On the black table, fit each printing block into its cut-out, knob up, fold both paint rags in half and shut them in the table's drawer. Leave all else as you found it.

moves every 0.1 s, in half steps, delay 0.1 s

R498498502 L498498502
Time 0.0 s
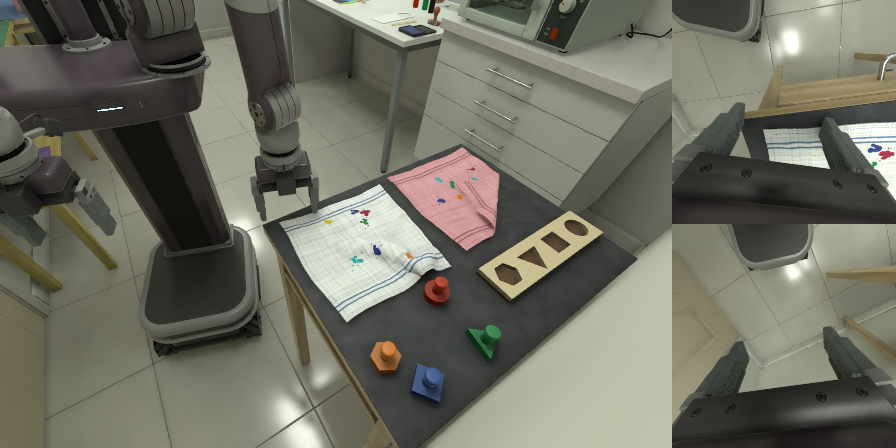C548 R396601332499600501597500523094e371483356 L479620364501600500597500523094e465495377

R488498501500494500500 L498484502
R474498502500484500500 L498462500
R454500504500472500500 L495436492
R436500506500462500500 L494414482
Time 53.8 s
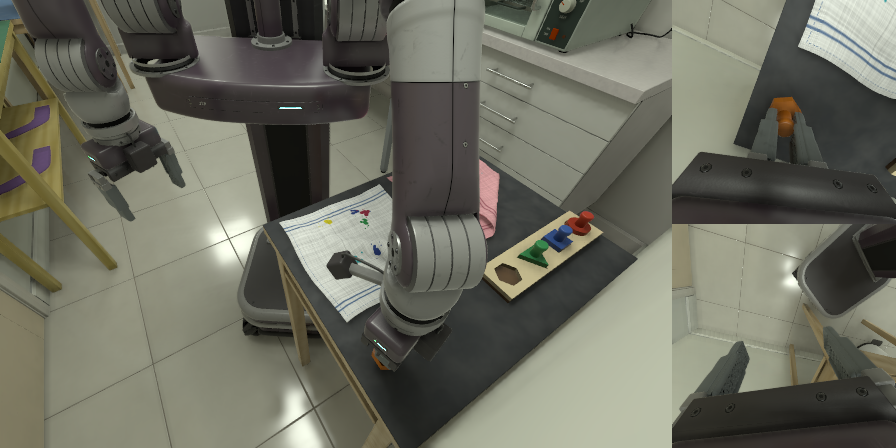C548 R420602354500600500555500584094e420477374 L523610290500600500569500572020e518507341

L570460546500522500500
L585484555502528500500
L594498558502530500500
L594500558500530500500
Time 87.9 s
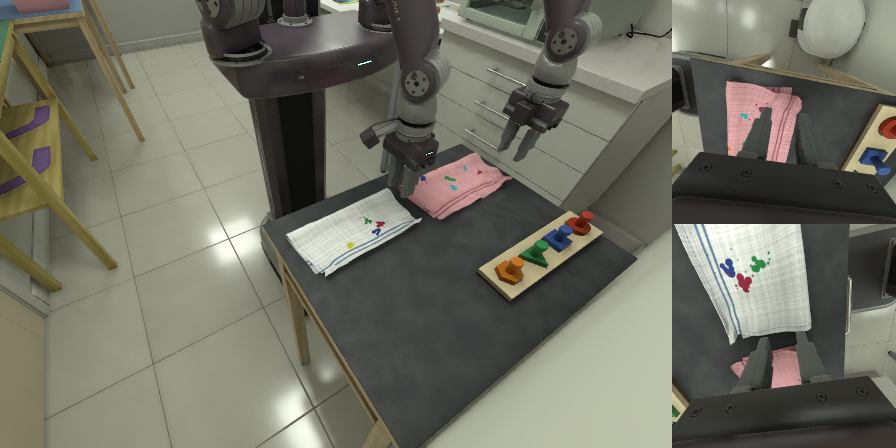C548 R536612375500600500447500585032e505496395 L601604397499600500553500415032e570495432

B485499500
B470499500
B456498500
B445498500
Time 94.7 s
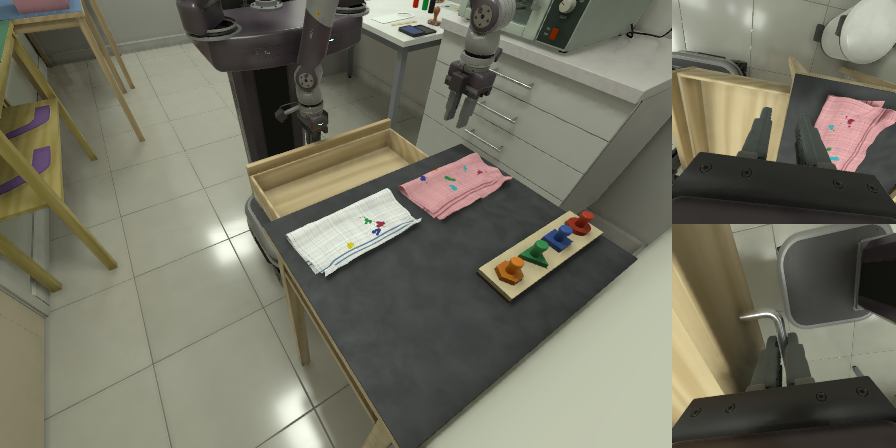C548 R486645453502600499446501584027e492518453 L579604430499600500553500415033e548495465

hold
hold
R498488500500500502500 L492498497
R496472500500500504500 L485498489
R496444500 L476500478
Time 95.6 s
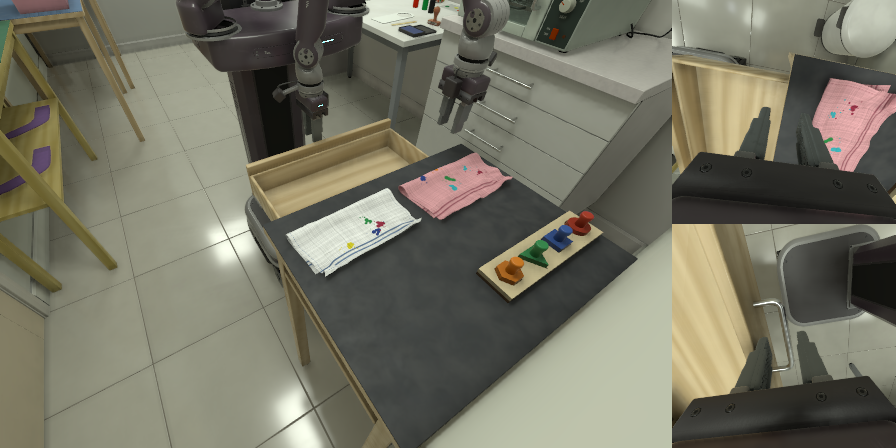C548 R486628453500600500446500584034e486501454 L573604424499600500553500415035e544496462

R497446424 L452502454
R497470400 L452502452500502500500
R496482392500502502500 L454502452
R498486390 L454502454
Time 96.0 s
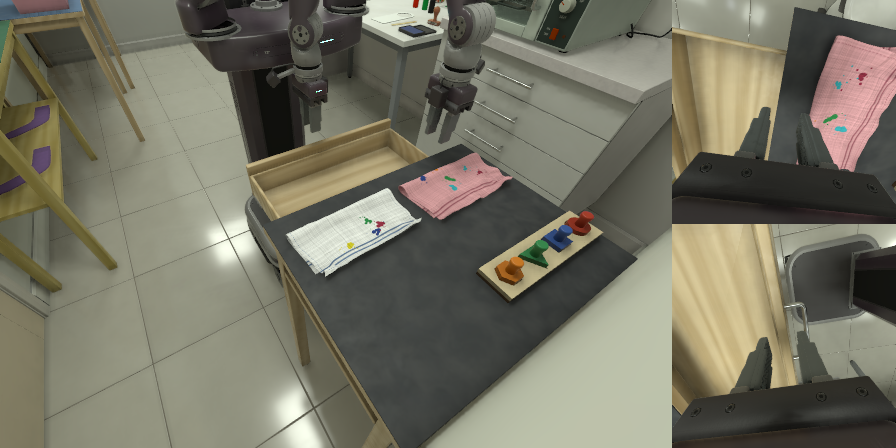C548 R486616439500600500446500584034e477489443 L563605414500600500553501415035e539498456

R500486390 L452502454
R498486390 L452502454
R496488388 L454502454
R496488388 L454502454
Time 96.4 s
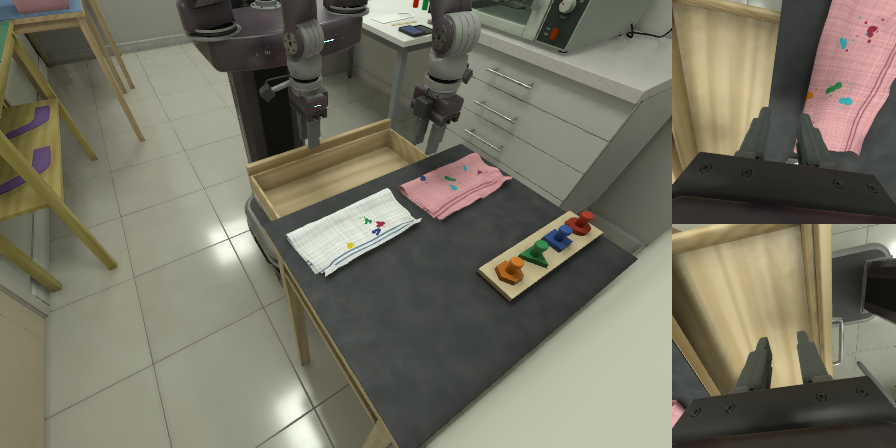C548 R486613414500600501447499585034e470489425 L552606402500600500553501415035e532503449

R496488390496502500500 L454502454498500498500
R498488390 L452504454
R498488390 L454502454
R498488390 L454504454500502500500
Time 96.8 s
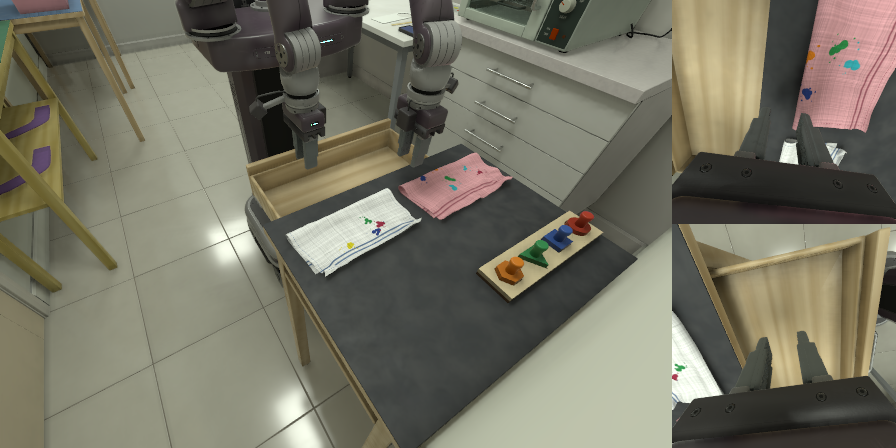C548 R485611394500600501448500585034e466490417 L544607393500600500553500415035e528506445

R498488390 L454506454
R498490390 L456514458496500498500
R498492390 L460524461492500497500
R499506398494502499500 L469530471492500497500
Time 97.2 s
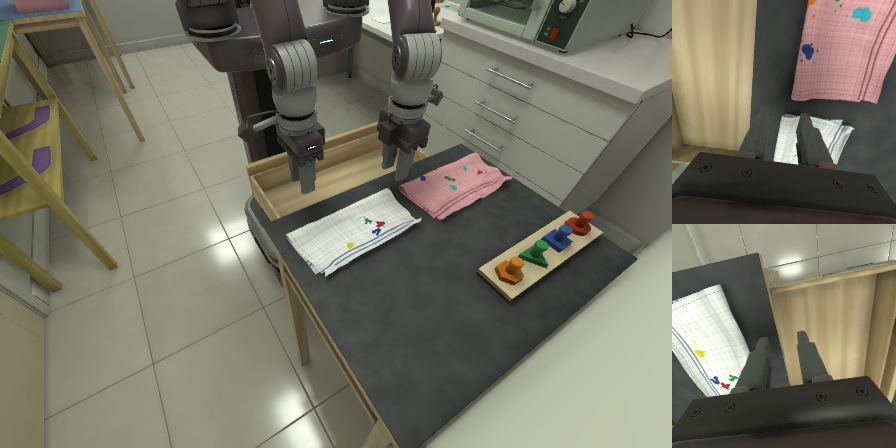C548 R485609371500600501448499585034e463495407 L534609383501600500552499415035e522512440

R498528410490502495500 L480532480494500499500
R498542436490500495500 L489530489496500498500
R499546466 L496524496
R501532488 L498514502
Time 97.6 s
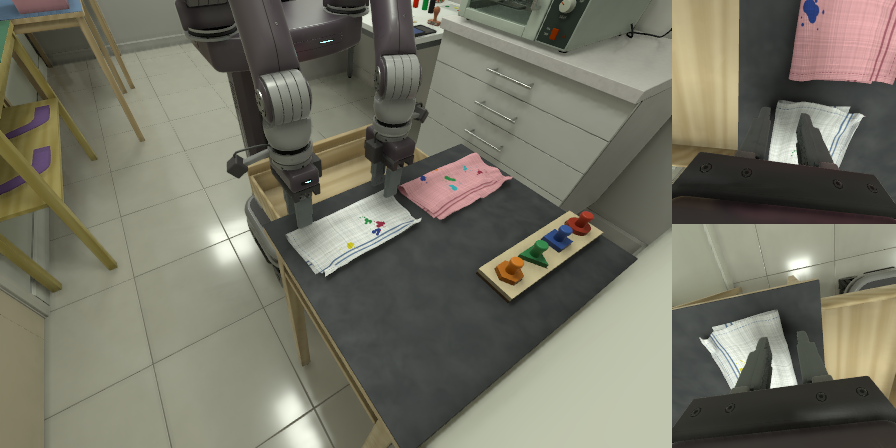C548 R485615352503600497448504585034e462508397 L529616378503600496552495415035e519520437

R500514498
R500502502 L500500504
hold
hold
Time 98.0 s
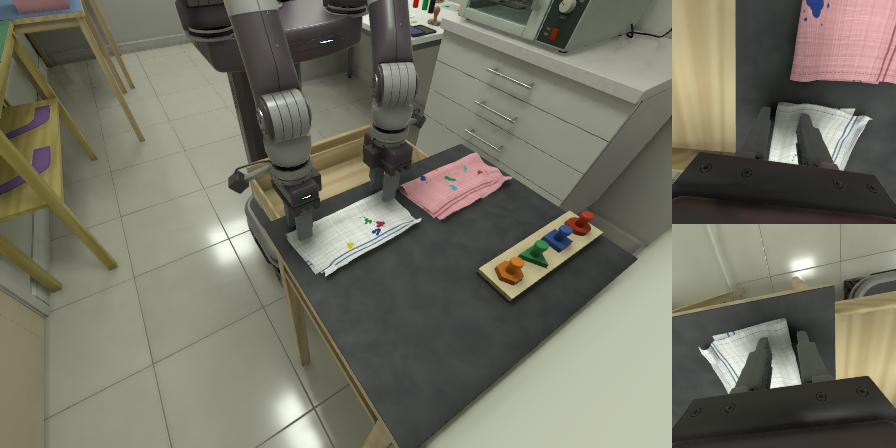C548 R485618351503600496448505585034e462510397 L529618378503600495552494415035e519520437

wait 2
R502498504 L502498504
hold
R500496504
hold
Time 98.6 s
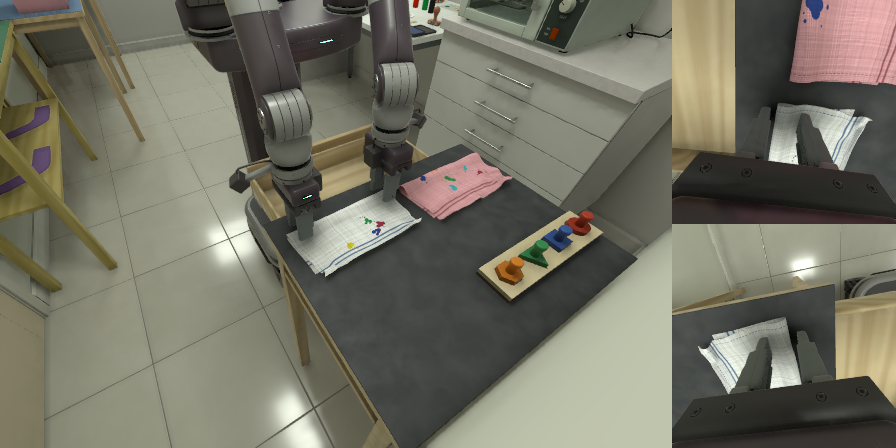C548 R485618351503600496448505585034e462510397 L530618378503600495552494415035e519520437

hold
R498500502
R491502495 L498502502
R487504489498498500500 L496506502500498500500
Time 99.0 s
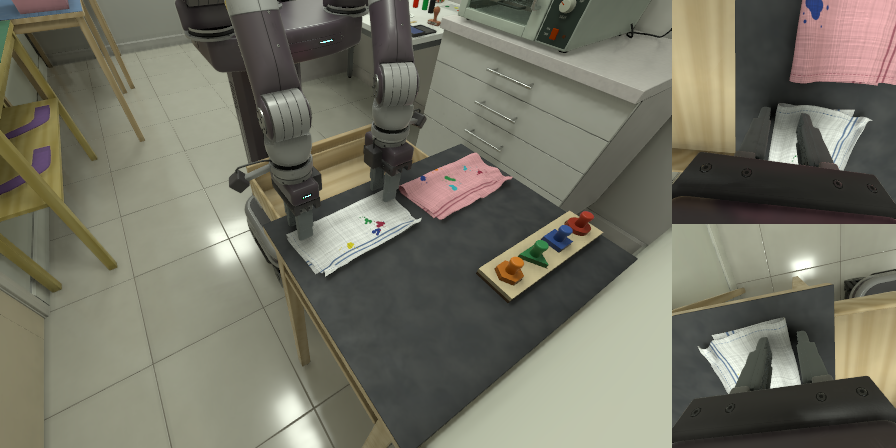C548 R485618351503600496448505585034e462509397 L530618378503600495552494415035e519520437

R491512493 L496514500
R496518498 L498518500
R500516502 L500516502
R500508502 L500508502
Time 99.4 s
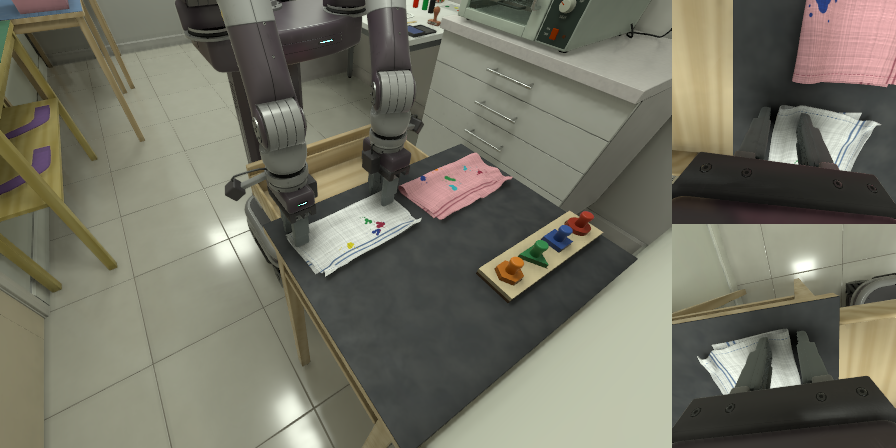C548 R483621349503600495447506585034e461512395 L529621378503600496553494415035e519523436

hold
hold
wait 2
R500504504502500502500 L500504502
hold
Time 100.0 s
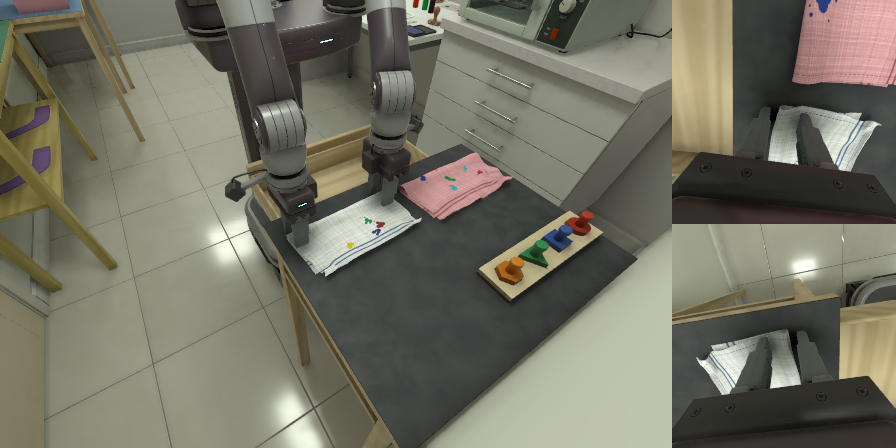C548 R483621349503600495447506585034e461513395 L529621378503600495553494415035e519523436

hold
hold
R502504502500502500466 L502504500500500500465
R504504502 L502504498
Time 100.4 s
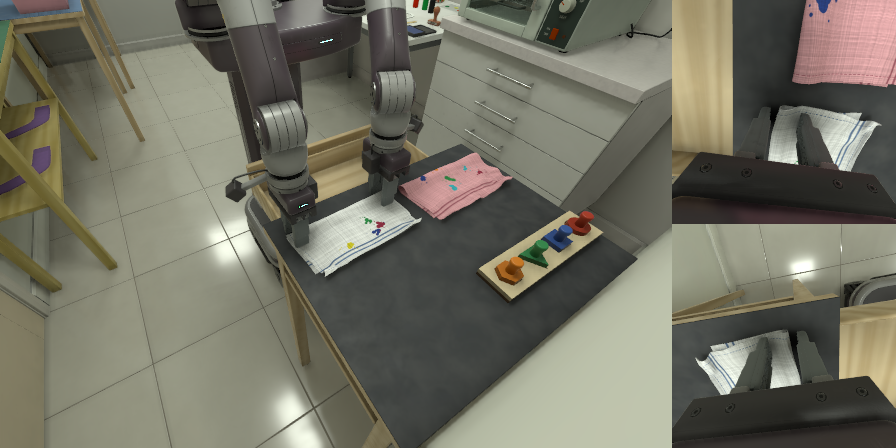C548 R483621349502600496447505585034e461513395 L529621378503600495553494415035e519523436

R504504502500500500500 L502504496
R506506497
R508508495 L500506498
R508504495 L500504496
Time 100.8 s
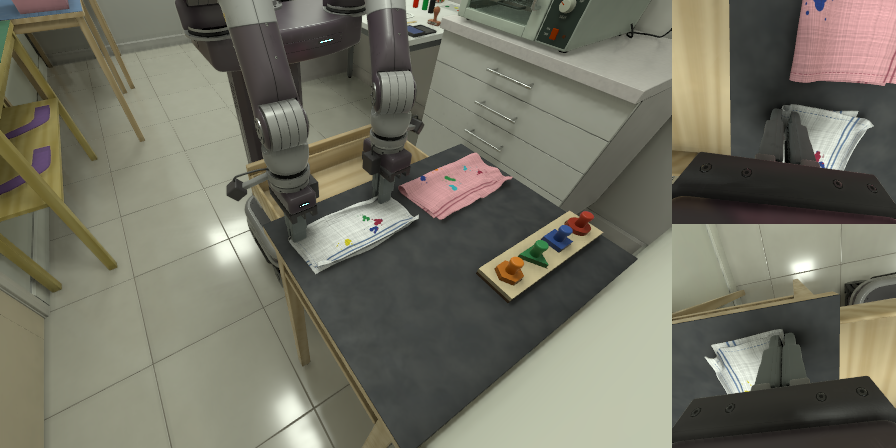C548 R483621349502600496447505585006e462513395 L529621377504600495553494415010e519524436

R506494497 L500492496
R504482500 L500480496
R502486500 L500482498
hold
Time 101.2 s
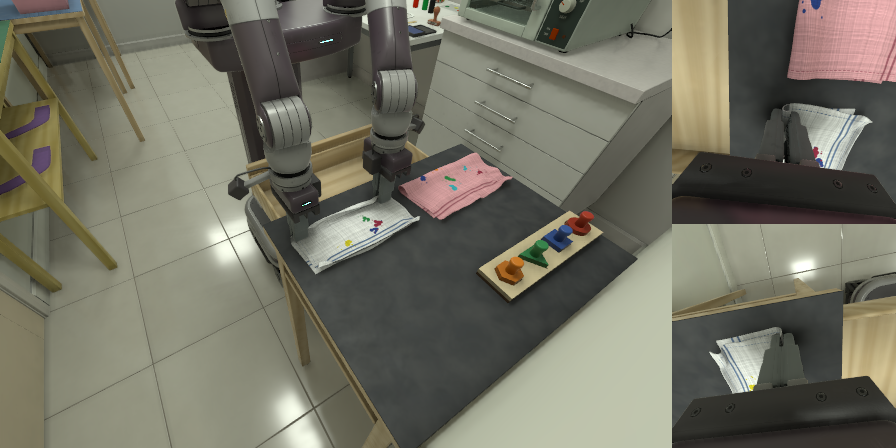C548 R484619348502600496447505585003e462512395 L529619376503600496553494415009e519523436

hold
L500496504
R500496502
hold
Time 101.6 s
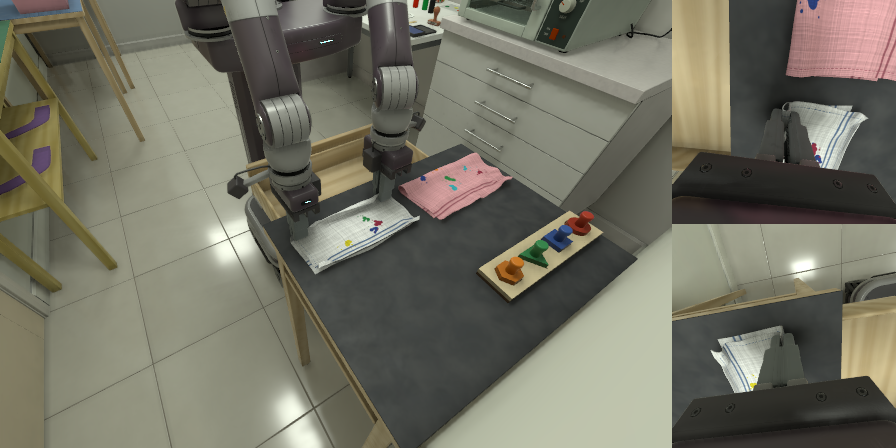C548 R484619349502600496447505585003e462511395 L529618376503600496553494415009e519522436

R500494504 L500496504
R499478514 L499478514500500502500
R498458526502500502500 L499458528
R498434542504500502500 L500434544502500502500
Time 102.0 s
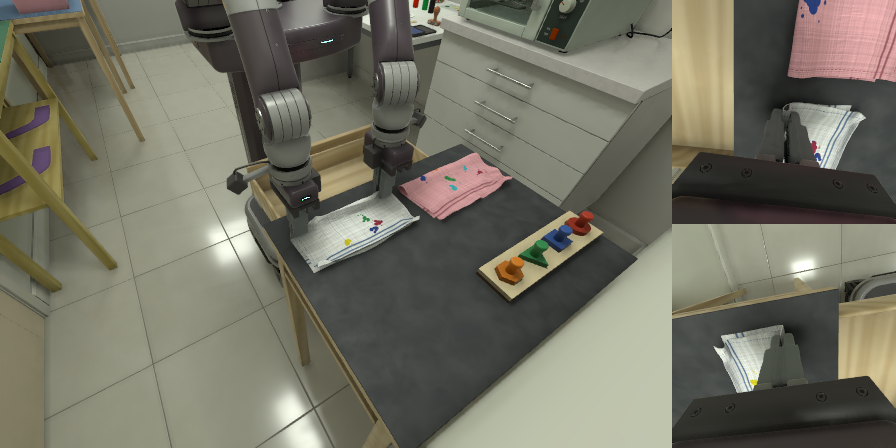C548 R484616350503600495447505585003e462510396 L529615377503600495552495415009e519520437

R499418552504500502500 L499420552504498504500
R499410558504498502500 L499410558506498503500
R500412562506498503500 L500412564506500503500
R499428576 L501428578506500503500
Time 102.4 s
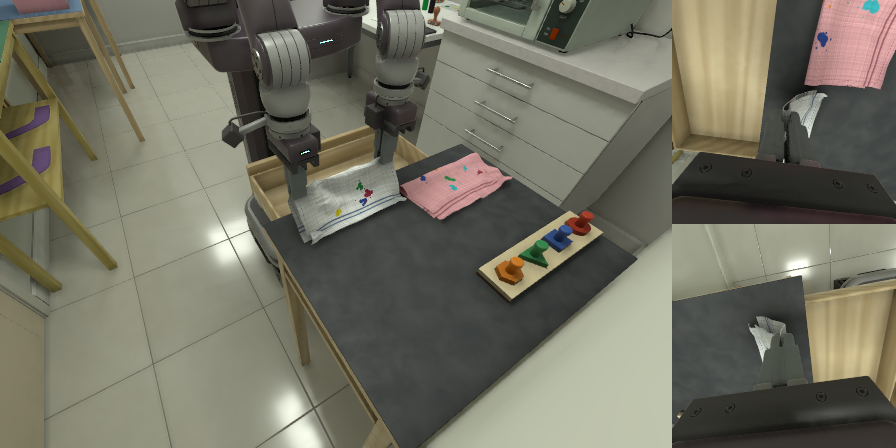C548 R484600360502600498447503585003e460495404 L529599388501600497553497415009e519503444

R500454590 L500452590
R500498588 L500498590
R499542574 L501542576
R498580544 L500580544
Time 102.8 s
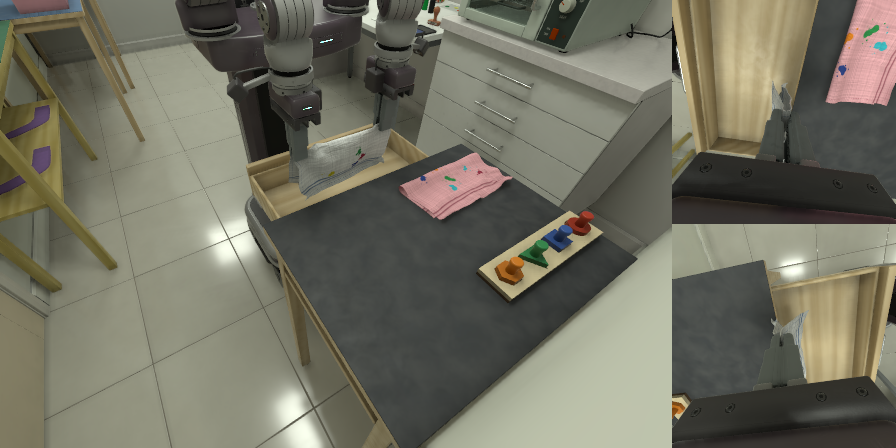C548 R484594377500600499447501585003e459483415 L528594406500600499553499415009e519489455

R498600518502500500500 L500598518
R497606508 L497606508
R491604513 L491604515
R482596528 L483596530
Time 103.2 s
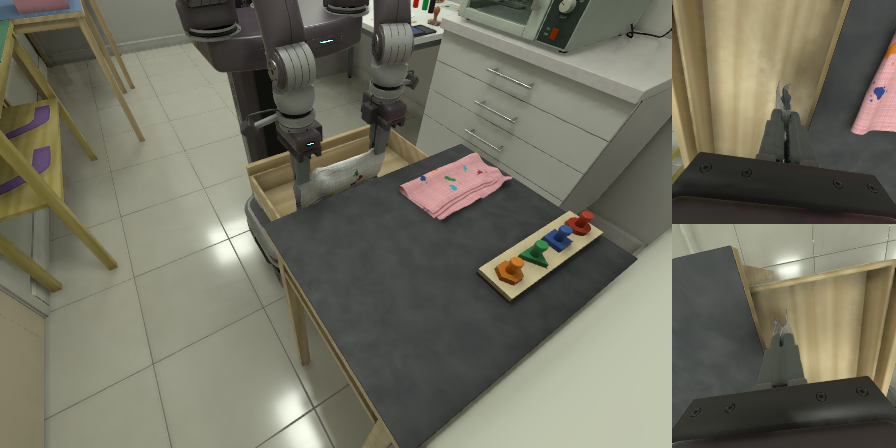C548 R484615381500600501447499585003e464494410 L528614409499600500553501415009e520499451

R474588545 L474590547
R465580557 L465580557
R460574566 L460574566
R458568566 L460566568
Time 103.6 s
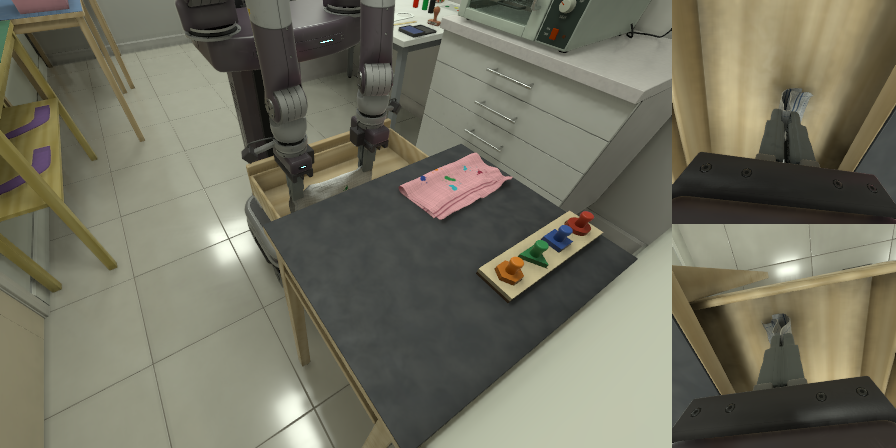C548 R478633391500600500447500585003e467507406 L522633419500600500553500415009e518510447

R459562562 L462562564
R468548551 L468548551
R479532536 L479534536
R488516521 L490516519
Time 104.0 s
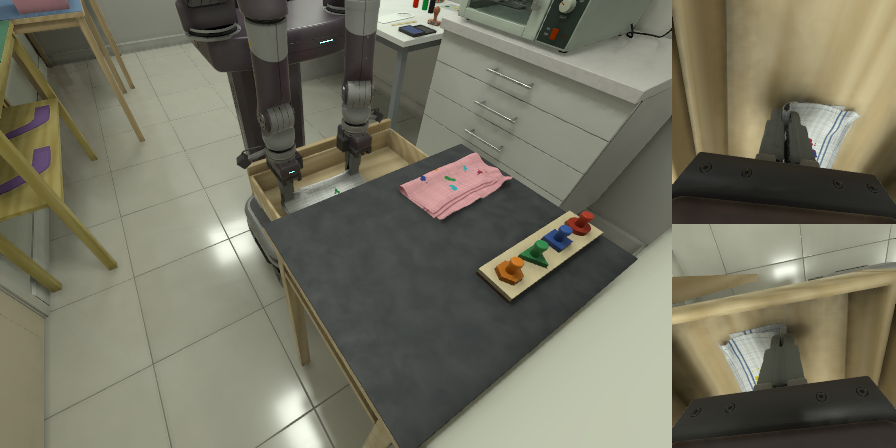C548 R470645402500600500447500585003e469517406 L515645431500600500553500415009e514519446

L497504508
hold
hold
hold
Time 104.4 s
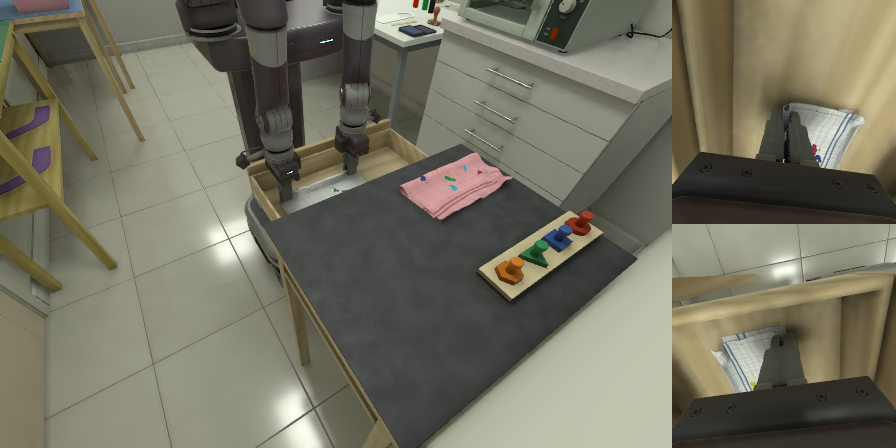C548 R469647404500600500447500585003e469519406 L514646432500600500553500415009e513521446

hold
R500500500500500500531 L500498502500500500525
hold
R500498502
hold
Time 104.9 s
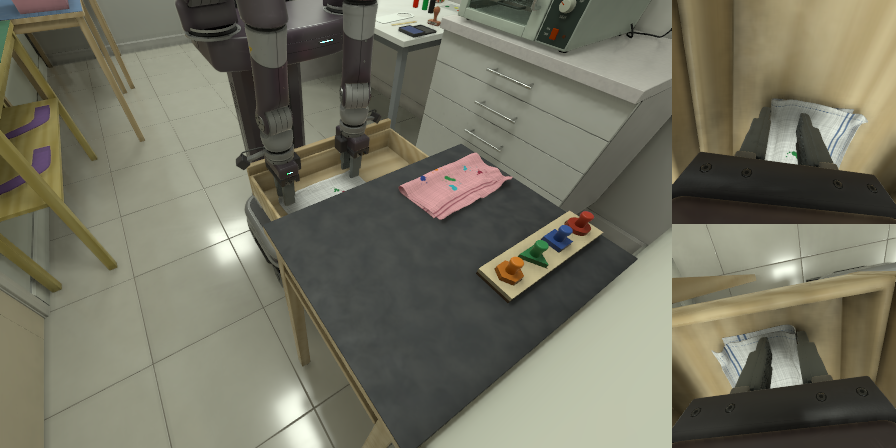C548 R469647404500600500447500585034e469520406 L514646432500600500553500415034e513521446

R500494502 L498496500
R500474502 L498476500
R500448502 L500450502
R502420502 L504420502
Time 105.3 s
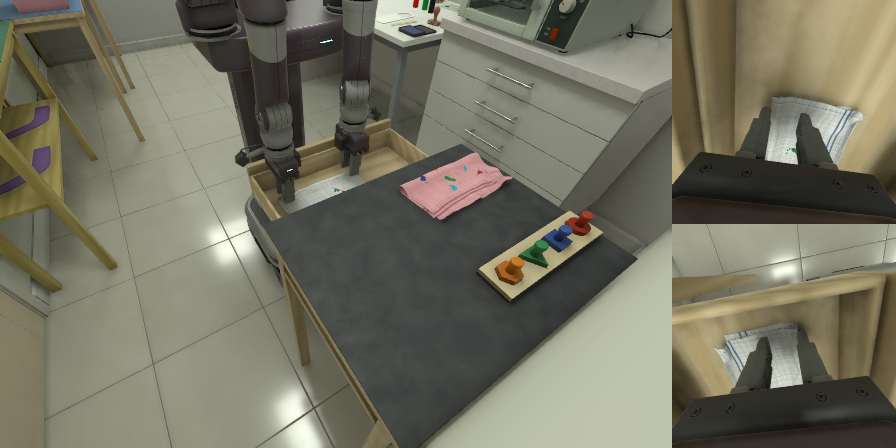C548 R469643404500600500447500585034e469518406 L514643432499600500553500415034e513519446

R510402501 L512402501
R534404493 L534406495
R559418489 L559420489
R585442484 L585442480
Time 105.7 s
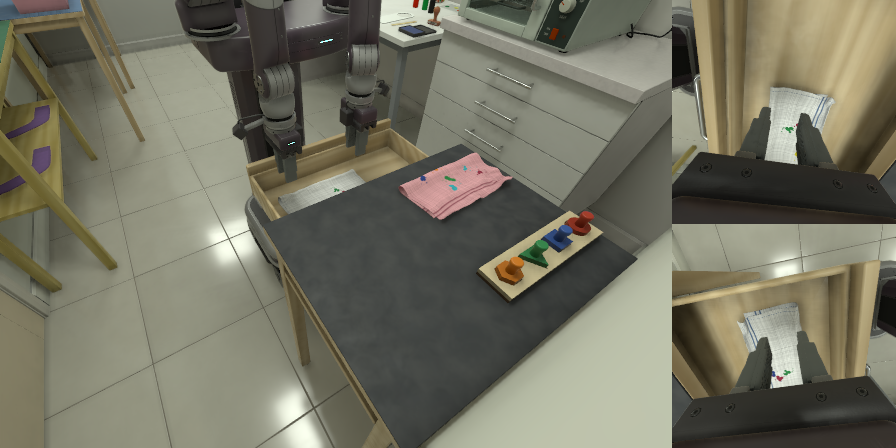C548 R474625403501600499447501585034e466500412 L519625432500600499553499415034e515503452

R603460479 L600462477
R610472476 L608474476
R610474478 L610476474
R610474478 L610474476
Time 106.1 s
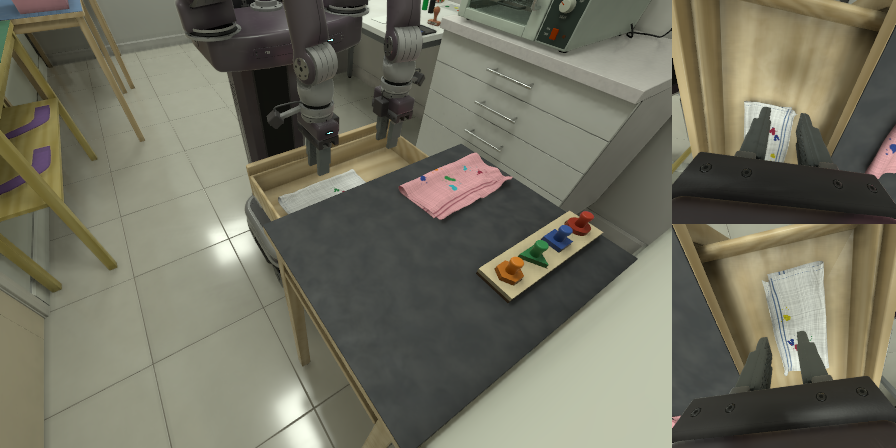C548 R498616397500600500447500585034e475496419 L542616426499600500553500415034e530497457

R610474478 L610474476
R608474478 L608476476
R608474476 L610476474
R608476476 L610476474
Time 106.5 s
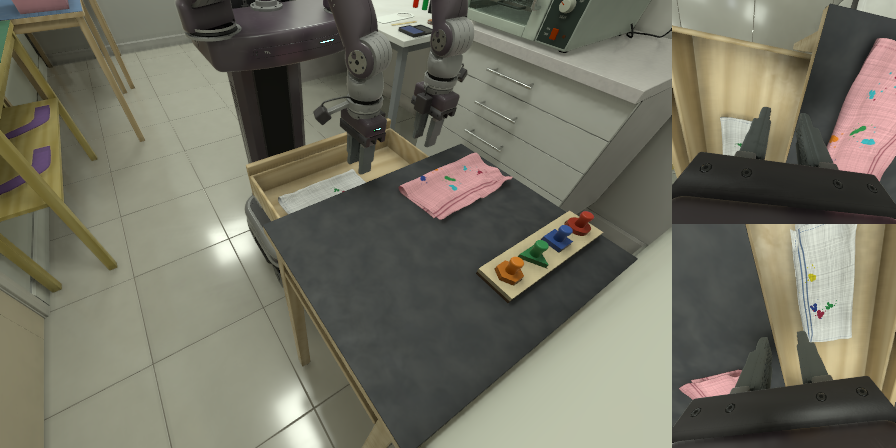C548 R518612393499600500447500585034e482500421 L562612422499600500553500415034e539498458

R608480476 L608480474
R600502477495500494500 L602500477496500496500
R589528480489500493500 L595524479491500493500
R559544487491500493500 L563540486491500493500
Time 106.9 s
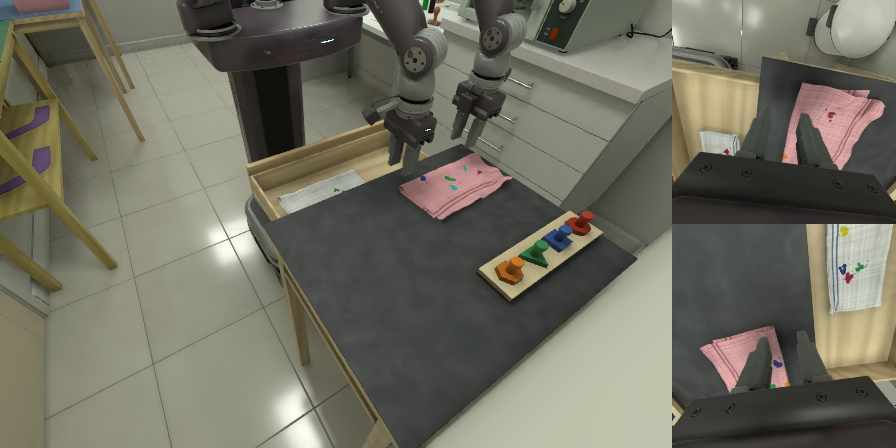C548 R540610388501600498447502585034e491511421 L584610417500600498553499415034e550504458

R530544493 L532542493
R506528497 L508528497
R498512500 L500510500
L498500500498500498500
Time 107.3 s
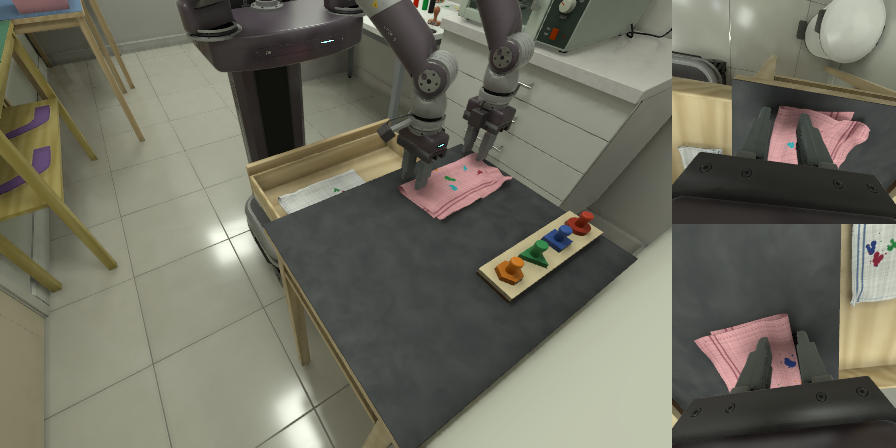C548 R546618387503600496447505585034e495522421 L591617415502600496553495415034e555513457

hold
hold
L498498502
hold
R494498501 L496496500
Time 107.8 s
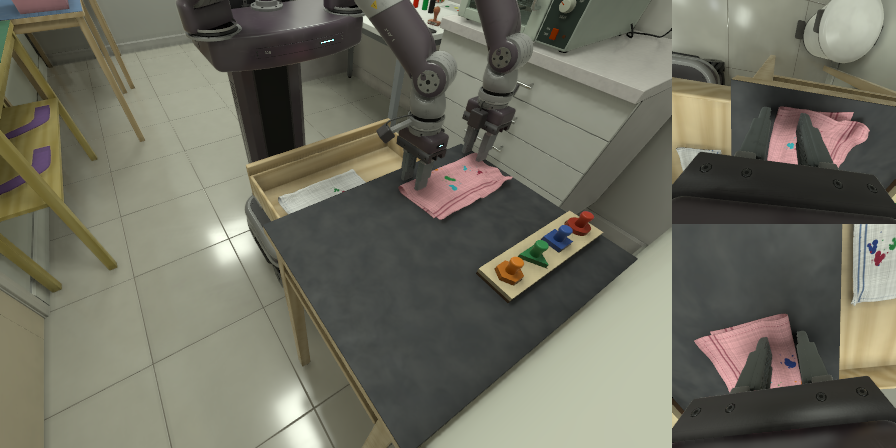C548 R546618387503600495447505585034e495522421 L591618415503600495553494415034e555513457

hold
L494498501
hold
hold
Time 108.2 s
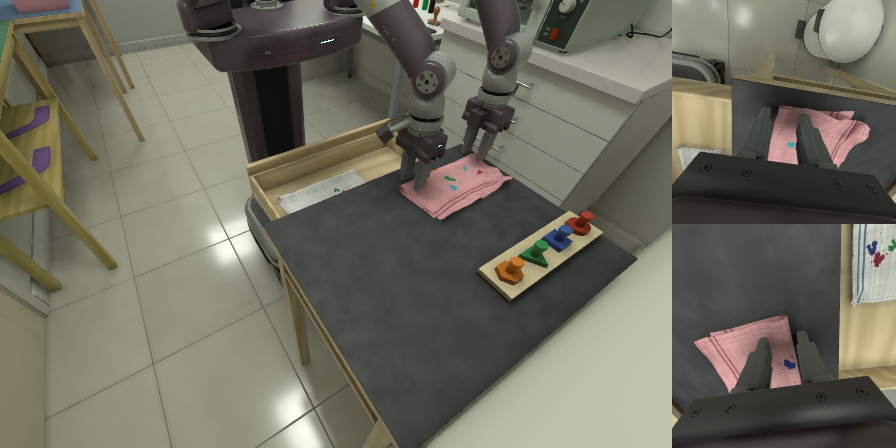C548 R546618387503600495447505585034e495522421 L591617415503600495553494415034e555513457

R496498500
R492498497
R481502492 L494500499
R477508490 L492506499
R483516493 L494516499
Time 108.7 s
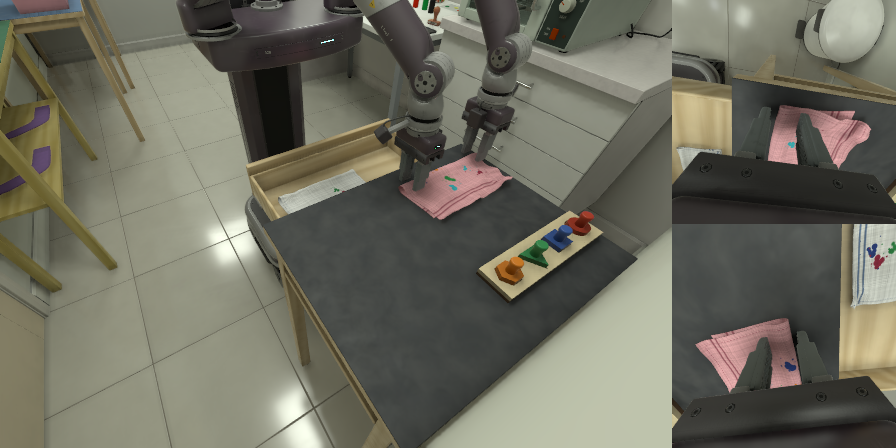C548 R544619386503600495447506585034e494521419 L590618415503600495553494415034e555513456

R492518499 L496518500
R498514502 L498512500
R498506502 L498504500
hold
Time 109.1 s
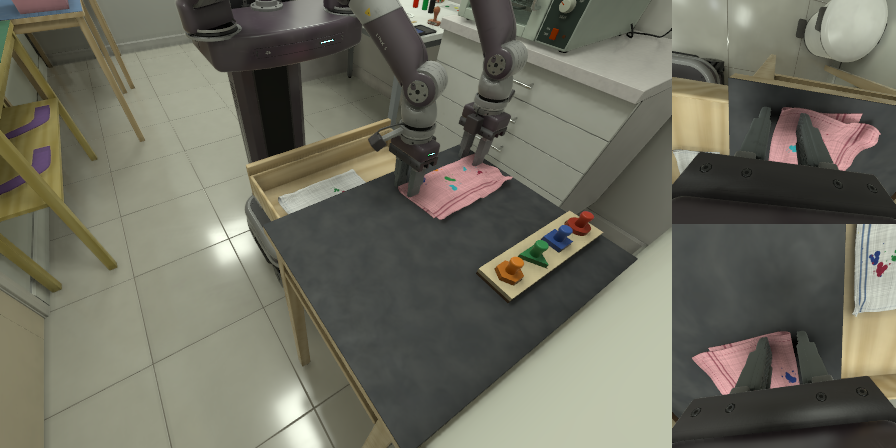C548 R542621385503600496447505585034e494523419 L590621415503600495553494415034e555515456

hold
R498504502500500500500
L498504500
R498506502
R498506502502500500500
hold
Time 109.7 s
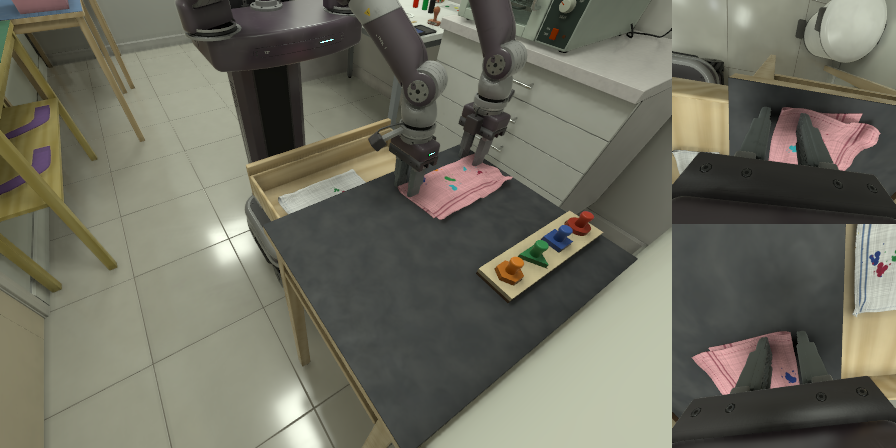C548 R542621385503600495447506584034e494523419 L590621415503600495553494415034e555515456

L498504500500500500500
R498504502500500500500
hold
hold
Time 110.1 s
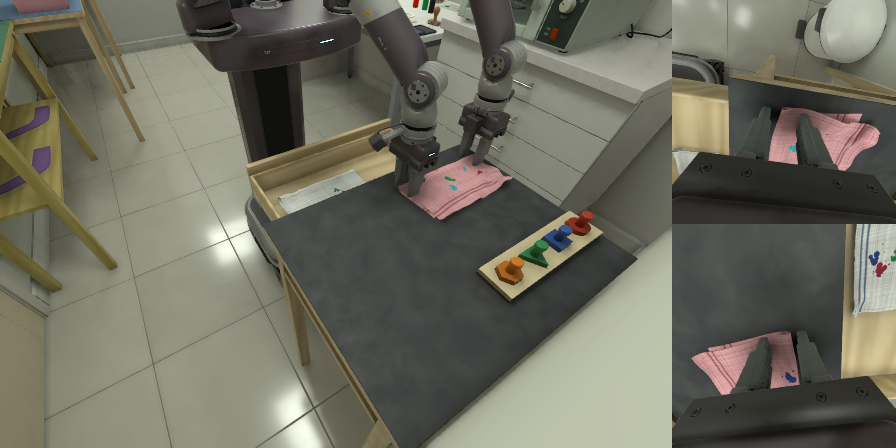C548 R542621385503600496447505584034e494523419 L590621415503600495553494416034e555515456

R500504500500500500467 L498502498500500500466
R502504500 L498502496
R504504498 L498504496
R502506502 L498504498
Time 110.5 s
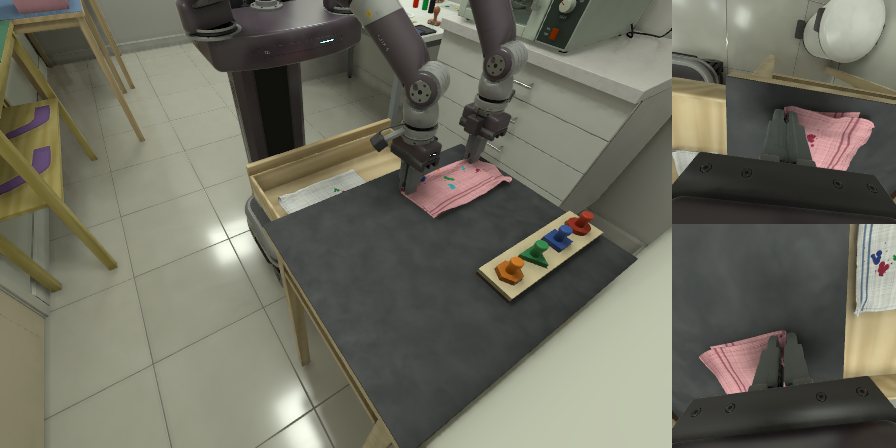C548 R543621384503600496447505584010e494524419 L590621414504600495553494416003e555516455

R502506500 L500504496
R504502500 L499502494
R504492500 L499490494
R502480500 L500480496
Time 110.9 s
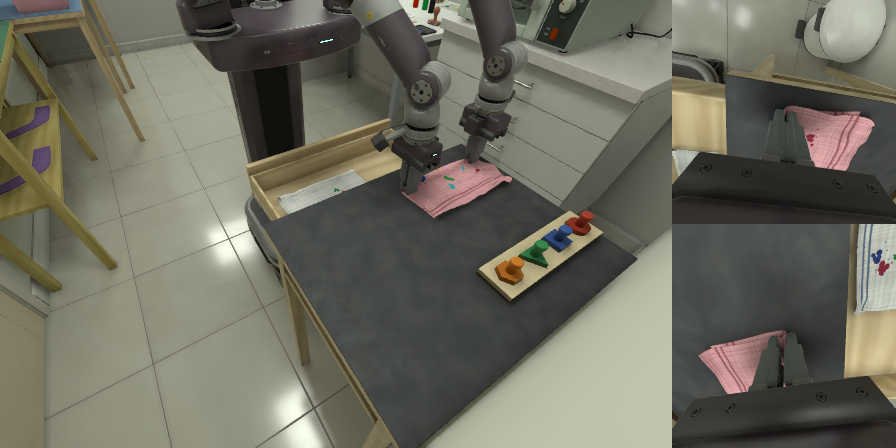C548 R544621384502600496447505584009e495525419 L590621414503600495553494416003e555516455

R498480500 L498480500
R496488502
hold
hold
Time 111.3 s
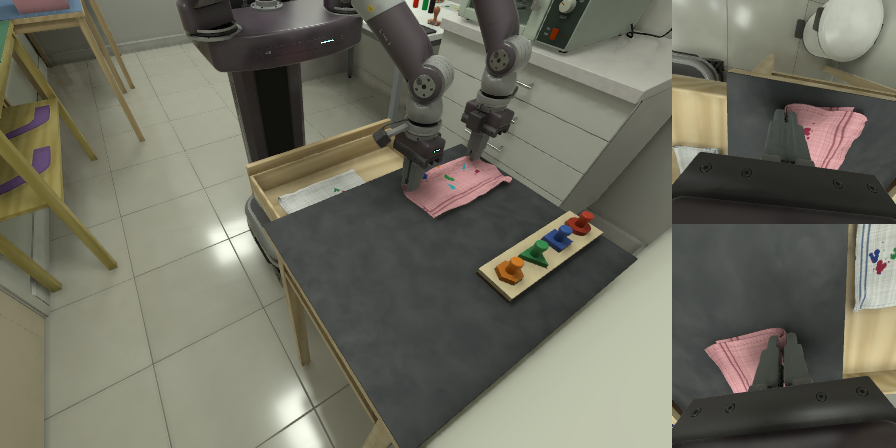C548 R544619384503600496447505584009e494523419 L590618413503600495553494416003e554514456

hold
hold
R487480507 L487478507
R475458514502500500500 L475456514502500502500
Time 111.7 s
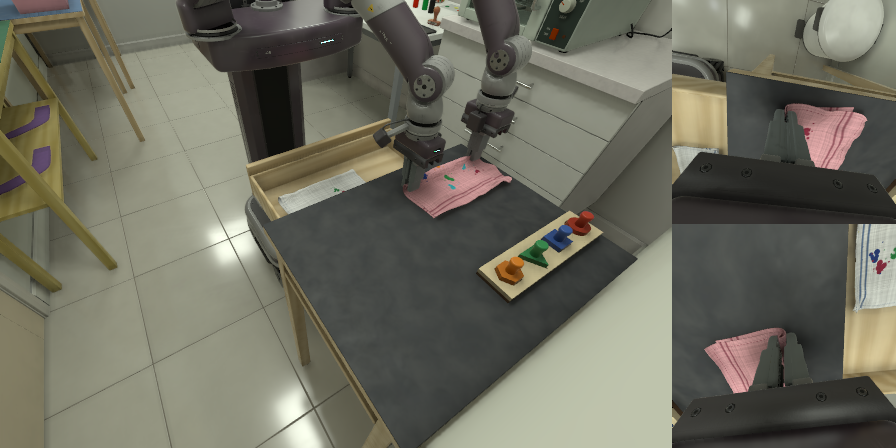C548 R544619384502600496447505584009e494523419 L590618413503600495553494416003e554514456

R462432522502500502500 L462432523504500502500
R452420528504500504500 L452418528506500503500
R447412531504500504500 L445410531506500503500
R443414533506500503500 L441414533507500505500
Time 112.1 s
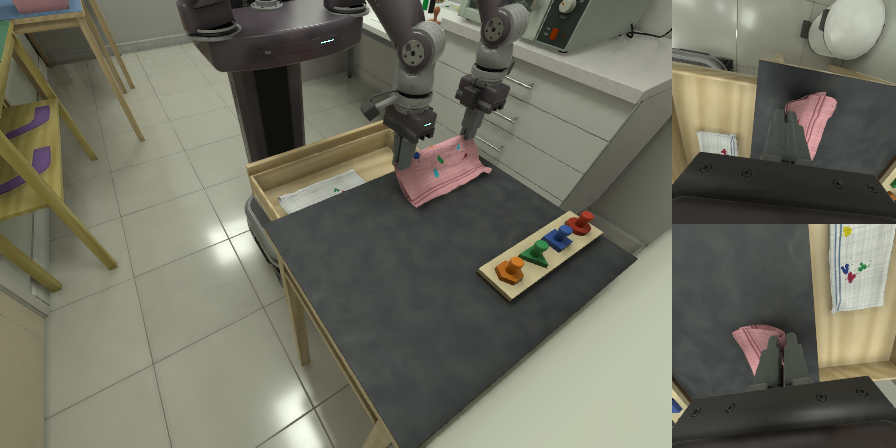C548 R536605389502600497447503585009e490508421 L582604418502600497553496415003e549501459

R431428538 L429430540
R420450543 L420452545
R418490544 L418494548
R425528541 L430536542
